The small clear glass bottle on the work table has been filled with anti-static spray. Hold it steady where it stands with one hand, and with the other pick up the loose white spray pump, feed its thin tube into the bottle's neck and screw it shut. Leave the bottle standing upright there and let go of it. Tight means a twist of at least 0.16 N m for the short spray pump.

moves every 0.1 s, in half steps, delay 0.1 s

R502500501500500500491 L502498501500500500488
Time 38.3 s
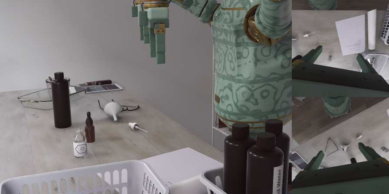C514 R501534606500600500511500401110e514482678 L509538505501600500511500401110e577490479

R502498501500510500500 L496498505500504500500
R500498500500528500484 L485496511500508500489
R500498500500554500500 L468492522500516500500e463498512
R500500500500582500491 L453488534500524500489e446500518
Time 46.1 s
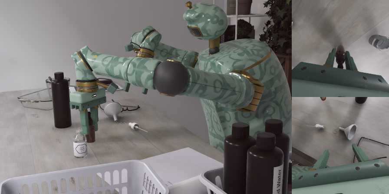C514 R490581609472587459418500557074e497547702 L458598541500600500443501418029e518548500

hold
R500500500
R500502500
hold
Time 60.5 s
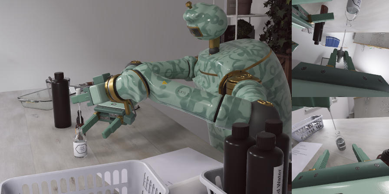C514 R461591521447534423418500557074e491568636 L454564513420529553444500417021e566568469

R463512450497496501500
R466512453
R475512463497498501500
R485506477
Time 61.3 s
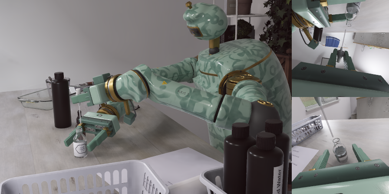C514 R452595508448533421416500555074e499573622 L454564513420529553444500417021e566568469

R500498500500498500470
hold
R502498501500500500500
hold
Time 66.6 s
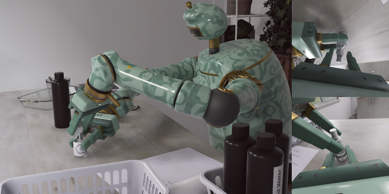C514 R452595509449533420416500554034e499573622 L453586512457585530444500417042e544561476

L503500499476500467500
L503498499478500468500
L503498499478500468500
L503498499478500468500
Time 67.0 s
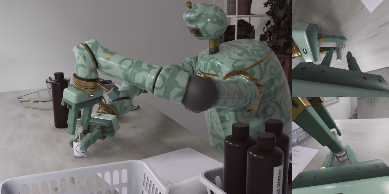C514 R452595509449533420416500554034e499573622 L453587512480597514444500417042e532553485

L502500501482500474500
L502500501487498482500
L503498499493498491500
L503498499497500497500
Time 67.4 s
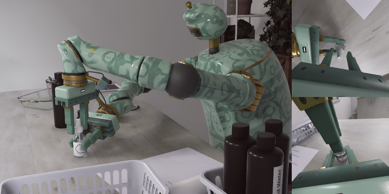C514 R452595509449533420416500554034e499573622 L453587512498600501444500417042e524548494

hold
hold
hold
hold
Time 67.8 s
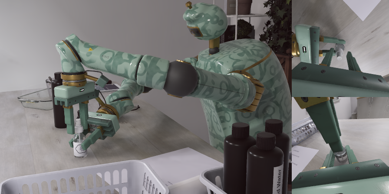C514 R452595509449533420416500554034e499573622 L454587512500600500444500417042e523547494

hold
hold
hold
hold
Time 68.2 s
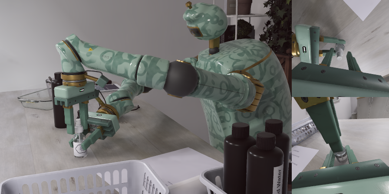C514 R452595509449533420416500554034e499573622 L454587512500600500444500417042e523547494

hold
hold
hold
hold
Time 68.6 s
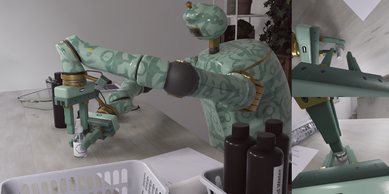C514 R452595509449533420416500554034e499573622 L454587512500600500444500417042e523547494

hold
hold
hold
hold
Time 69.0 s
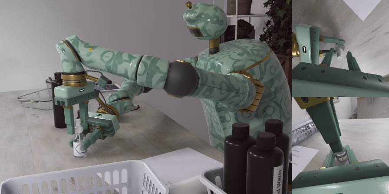C514 R452595509449533420416500554034e499573622 L454587512500600500444500417042e523547494

hold
hold
hold
hold
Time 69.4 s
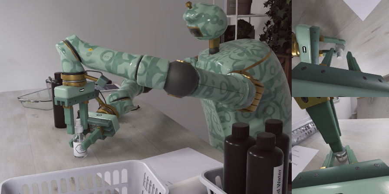C514 R452595509449533420416500554034e499573622 L454587512500600500444500417042e523547494

hold
hold
hold
hold
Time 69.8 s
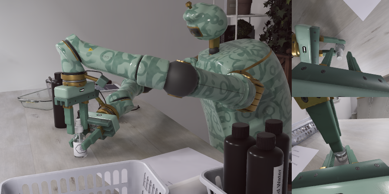C514 R452595509449533420416500554034e499573622 L454587512500600500444500417042e523547494

hold
hold
hold
hold
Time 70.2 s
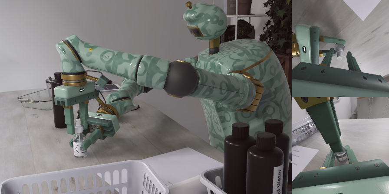C514 R452595509449533420416500554034e499573622 L454587512500600500444500417042e523547494

hold
hold
hold
hold
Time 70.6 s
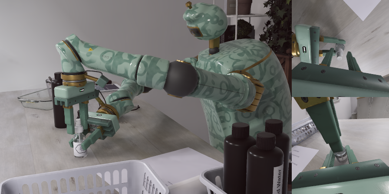C514 R452595509449533420416500554034e499573622 L454587512500600500444500417042e523547494

hold
hold
hold
hold
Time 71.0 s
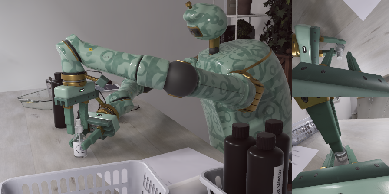C514 R452595509449533420416500554034e499573622 L454587512500600500444500417042e523547494

hold
hold
hold
hold
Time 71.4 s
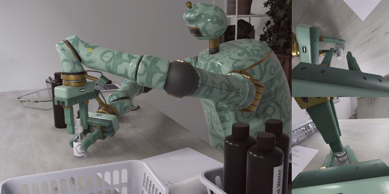C514 R452595509449533420416500554034e499573622 L454587512500600500444500417042e523547494

hold
hold
hold
hold
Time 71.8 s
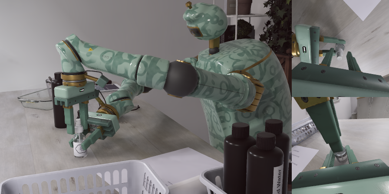C514 R452595509449533420416500554034e499573622 L454587512500600500444500417042e523547494

hold
hold
hold
hold
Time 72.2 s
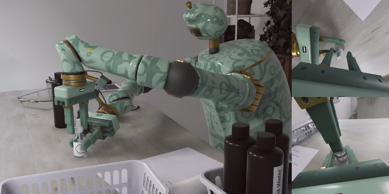C514 R452595509449533420416500554034e499573622 L454587512500600500444500417042e523547494

hold
hold
hold
hold
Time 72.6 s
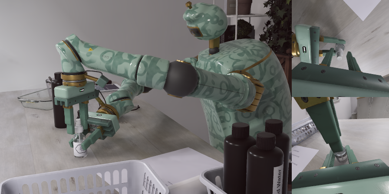C514 R452595509449533420416500554034e499573622 L454587512500600500444500417042e523547494

hold
hold
hold
hold
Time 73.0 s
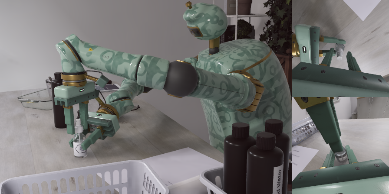C514 R452595509449533420416500554034e499573622 L454587512500600500444500417042e523547494

hold
hold
hold
hold
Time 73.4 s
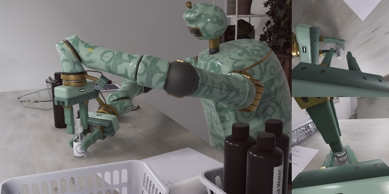C514 R452595509449533420416500554034e499573622 L454587512500600500444500417042e523547494

hold
hold
hold
hold
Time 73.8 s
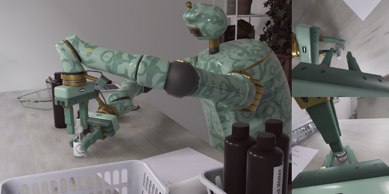C514 R452595509449533420416500554034e499573622 L454587512500600500444500417042e523547494

hold
hold
hold
hold
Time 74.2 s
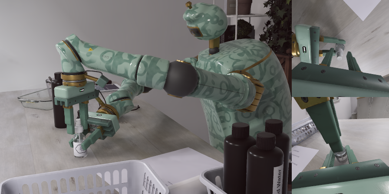C514 R452595509449533420416500554034e499573622 L454587512500600500444500417042e523547494

hold
hold
hold
hold
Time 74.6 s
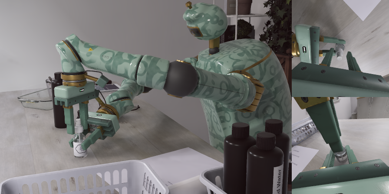C514 R452595509449533420416500554034e499573622 L454587512500600500444500417042e523547494

hold
hold
L505500504500500500474
L507502505
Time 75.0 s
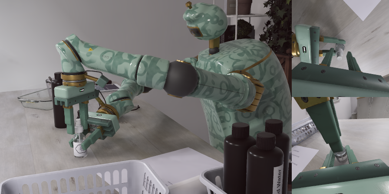C514 R452595509449533420416500554034e499573622 L454587512500600500444500417042e523547494

L506502502
L504502500500504500500
L503502499500520500500
L502502501501540498500
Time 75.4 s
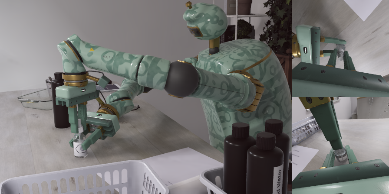C514 R452595509449533420416500554034e499573622 L454587512499600500443500418021e524547494

L502502501499568497500
L502502501498592499500
L503502499498602499500
L503502499498602499500
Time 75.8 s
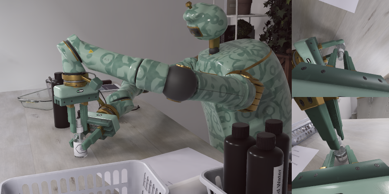C514 R452595509449533420416500554034e499573622 L454587513500600500412500452021e522551494

L501502498498604499500
L501500498498604499500
L501500498497604501500
L501500498499604502500e499512497
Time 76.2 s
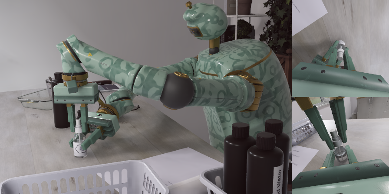C514 R452595509449533420416500554034e499573622 L455587512501600501403501525021e521555494

L501502498499602502500e503500497
L500500500497602501500e505498498
L500500500497602501500e501502498
L500502500499604502500e501502496
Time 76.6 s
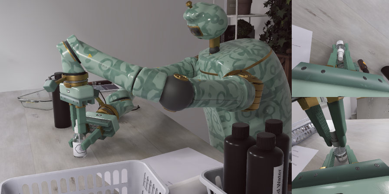C514 R452595509449533421416500554034e500573622 L455587512501600500447501585021e520556494

L498502499499604502500
L500502500499604502500e501508496
L499500502499604502500e501502496
L499500502500598500500
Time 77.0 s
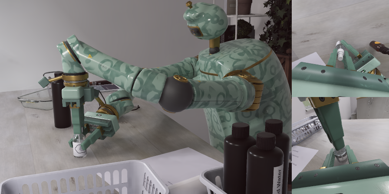C514 R452595509449533421416500554034e499573622 L455588512501600499520500598021e520557494

L499500502500580500500
L499500502501556503514
L499500502501530503500
hold
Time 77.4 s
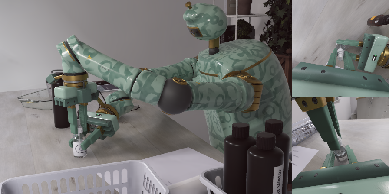C514 R452595509449533421416500554034e499573622 L455588512501600499572500570030e519559494

L501498503
L501498503502498501500
L502498501502486501500
L502500501500468500500
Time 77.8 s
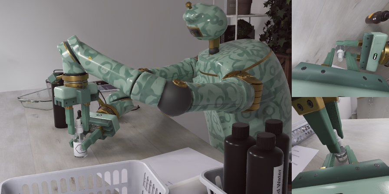C514 R452595509449533420416500554034e499573622 L454588512500600500574500567035e519559494

L502498501500440500500
L502498501500414500500
L502498501501400503500
L502498501501394503500
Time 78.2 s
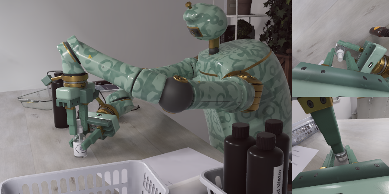C514 R452595509449533420416500554034e499573622 L454588512501600500541500591035e520557494

L502498501502392501500
L502498501502392501500
L502498501500394500500
L502498501500394500500
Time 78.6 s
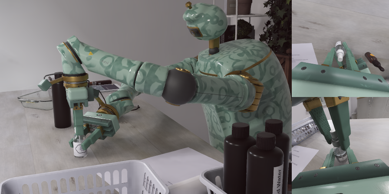C514 R452595509449533420416500554034e499573622 L454588512500600500455500589035e523550494

L502498501502392501500
L502498501502392501500e509470504
L502498501500392500500
L502496501500392500500
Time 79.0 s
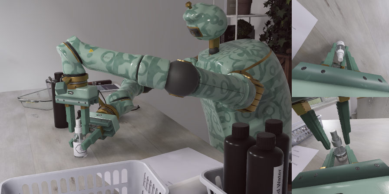C514 R452595509449533420416500554034e499573622 L454588512501600501408500539035e524546494

L501498503501392503500
L502498501501396503500
L502498501500416500500
L502498501501440498500e503482510
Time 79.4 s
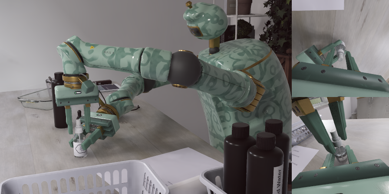C514 R452595509449533420416500554034e499573622 L454588512500600500408500462035e525541495

L502498501500468500500
hold
hold
L502498501500500500481
